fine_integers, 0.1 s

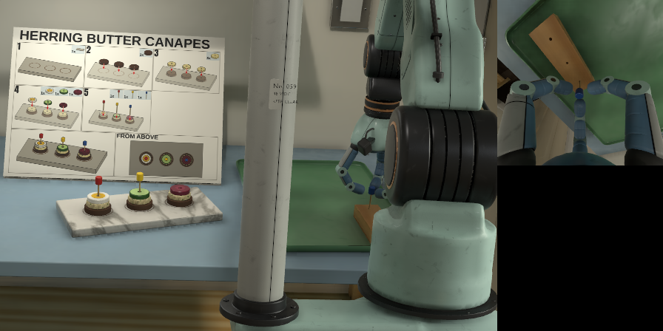R 441 -53 58, -1 0 -100, 85 53 -1, 24, tips 0 -20 132, 18 10 132, -17 10 132. Base. Camera -916 326 604, 93 -11 -34, -9 -99 7
44126,-5266,5832,-15282,-27415,98,2416,0,-2027,13240,1757,996,13224,-1728,960,13210,0,0,0

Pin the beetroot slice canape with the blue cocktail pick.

44103,-5268,5780,-15281,-27413,100,2246,0,-1773,13240,1562,897,13221,-1535,860,13207,-1,0,0
